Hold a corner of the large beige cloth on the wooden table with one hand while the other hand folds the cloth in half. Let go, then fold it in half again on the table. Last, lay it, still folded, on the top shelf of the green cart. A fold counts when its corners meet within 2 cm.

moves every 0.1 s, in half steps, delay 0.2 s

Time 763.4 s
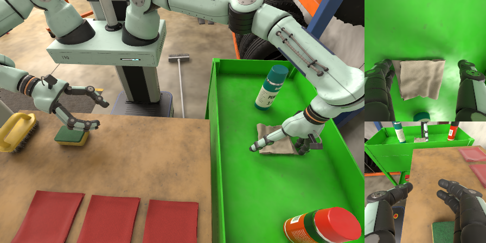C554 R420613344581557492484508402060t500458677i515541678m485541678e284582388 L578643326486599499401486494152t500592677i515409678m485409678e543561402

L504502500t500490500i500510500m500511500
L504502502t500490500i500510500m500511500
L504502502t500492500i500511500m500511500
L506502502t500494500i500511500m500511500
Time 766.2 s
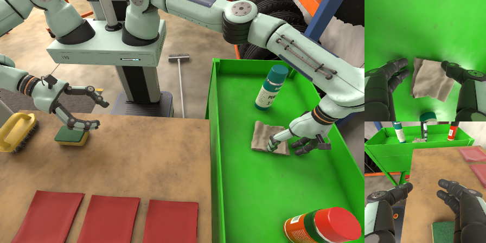C554 R420613344581557492484508402060t500458677i515541678m485541678e284582388 L584643326486599499401486494078t500550677i515449678m485449678e538566395

L503490503i500502500
L505478504500498500500m500501500
L508466508500496500500m500502500
L509470508501488498500i500501500e517486522
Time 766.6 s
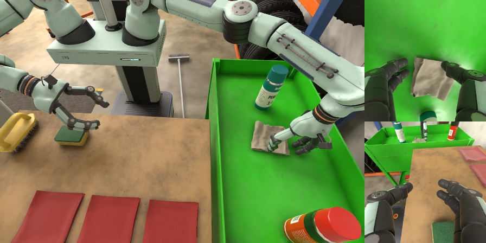C554 R420613344581557492484508402060t500458677i515541678m485541678e284582388 L584643326486599499401486494079t500550677i515449678m485448679e538565395

L511480509502478496500e519486532
L511490509500472496500e523480532
L511494509501468494500e522480531
L512498512501466494500e520484528
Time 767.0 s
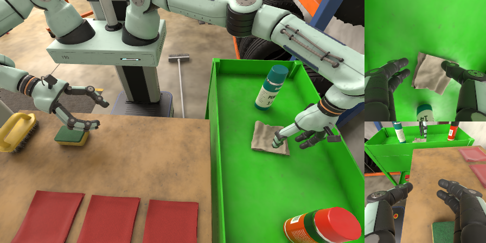C554 R420613344581557492484508402060t500458677i515541678m485541678e284582388 L587637328488599498402488483078t500550677i515450678m485450679e541562399

L513498510501466494500
L513498510501464494500
L512496507501464494500
L511498509502466496500
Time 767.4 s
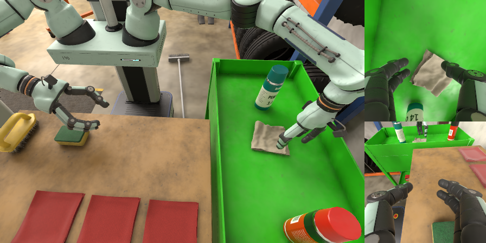C554 R420613344581557492484508402060t500458677i515541678m485541678e284583388 L590636330494600496409493459078t500550677i515450678m485450679e545558405

L511498509500466496500
L511500509501466494500
L511500509502466496500
L514500508501464498500
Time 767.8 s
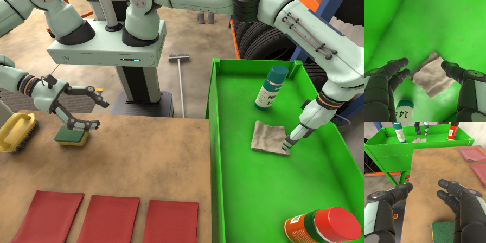C554 R420613344581557492484508402060t500458677i515541678m485541678e284582388 L592636332498600496421496439078t500550677i515450678m485450679e546554409

L515500506500464500500
L515502506500464500500
L513504506500466500500
L513504506498466499500
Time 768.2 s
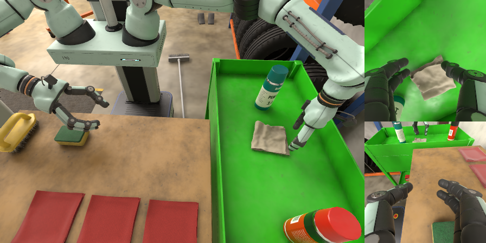C554 R420613344581557492484508402060t500458677i515541678m485541678e284582388 L595636334501600497442498419078t500550677i515450678m485450679e546553409

L513502506497464501500
L513502506499464502500
L513504506499464502500
L513504506499466502500
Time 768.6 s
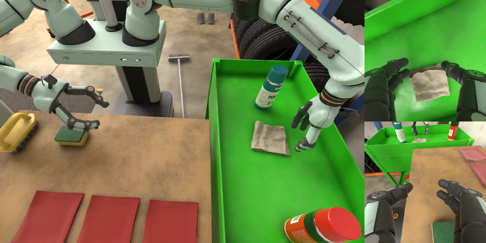C554 R420613344581557492484508402060t500458677i515541678m485541678e284582388 L598637335502600496462497408078t500550677i515450678m485450679e546553409

L515502506499466502500
L513504506500464500500
L515504506498464499500
L513502506497464501500e506512502
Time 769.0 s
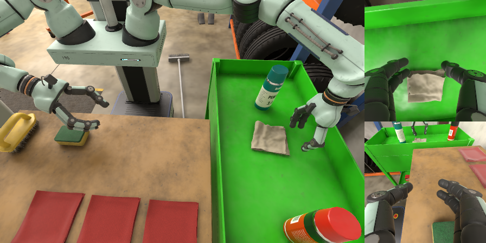C554 R420613344581557492484508402060t500458677i515541678m485541678e284582388 L601638336501600496490496401078t500550677i515450678m485450679e546554408

L515502506499464502500e499516502
L513504506500466500500
L513504506500468500500
L511500505500472500500
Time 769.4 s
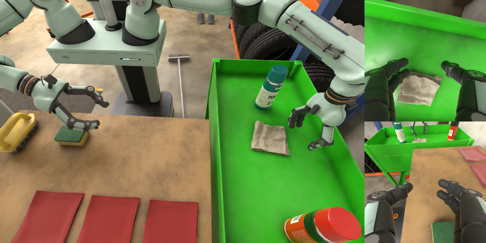C554 R420613344581557492484508402060t500458677i515541678m485541678e284582388 L604639337502600495517495402078t500550677i515450678m485450679e546556408

L507502503499482502500
L504502502500490500500
hold
hold
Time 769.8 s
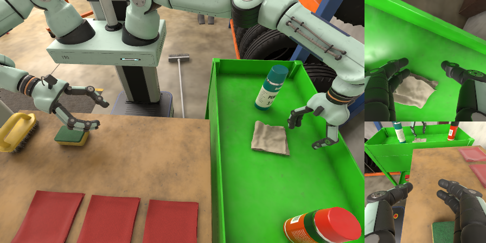C554 R420613344581557492484508402060t500458677i515541678m485541678e284582388 L606639338502600495534495406078t500550677i515450678m485450679e545558406

L496498498500506500500
L493498497500512500500
L488498497500522500500
L486496496501530498500
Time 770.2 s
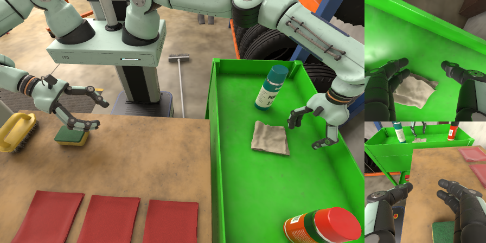C554 R420613344581557492484508402060t500458677i515541678m485541678e284582388 L605639338502600495532495406078t500550677i515450678m485450679e545557407

L483496495501534498500
L482496492501536498500
L481496494500536500500
L483496495500536500500
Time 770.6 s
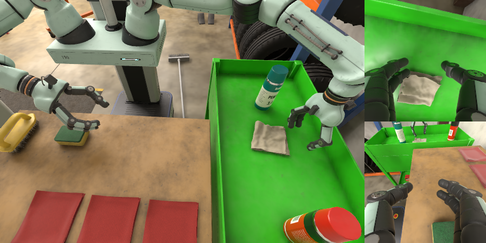C554 R420613344581557492484508402060t500458677i515541678m485541678e284582388 L602638337502600496511495401078t500550677i515450678m485450679e546555409

L483496495503536499500
L481496494503536499500
L479496493500536500500
L483496495500536500500
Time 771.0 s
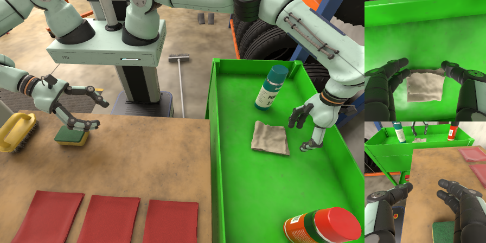C554 R420613344581557492484508402060t500458677i515541678m485541678e284582388 L599638335502600496484497401078t500550677i515450678m485450679e547554410

L483496495501536498500
L482496492501536498500
L481496494501536498500
L483496495503536499500
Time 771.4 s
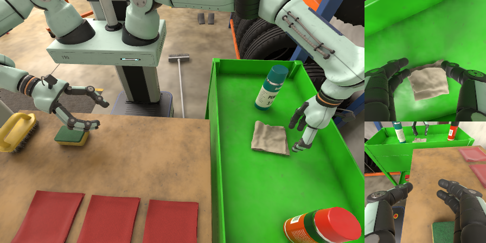C554 R420613344581557492484508402060t500458677i515541678m485541678e284582388 L595637334502600496458497409078t500550677i515450678m485450679e547553411

L483498495503536499500
L481500494500536500500
L482500497500536500500
L484500497503536499500
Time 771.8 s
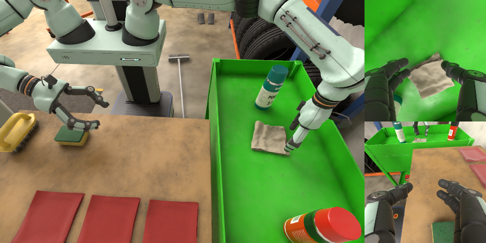C554 R420613344581557492484508402060t500458677i515541678m485541678e284582388 L591637333502600497436499424078t500550677i515450678m485450679e548552411

L481500494503536499500
L481500494501536498500
L483500495501536498500
L483500495503534499500e500508500
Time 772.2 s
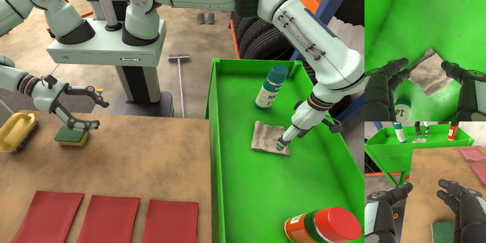C554 R420613344581557492484508402060t500458677i515541678m485541678e284582388 L587637332502600498419500441078t500550677i515450678m485450679e548552412

L481502494503536499500e502512501
L483502495501536498500
L483500495500536500500
L481502494503536499500
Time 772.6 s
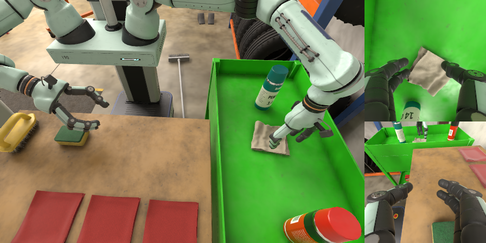C554 R420613344581557492484508402060t500458677i515541678m485541678e284582388 L584637331502600498407502464078t500550677i515450678m485450679e548553413

L481502494503536499500
L481500494503536499500
L483500495501534498500
L485500496501532498500
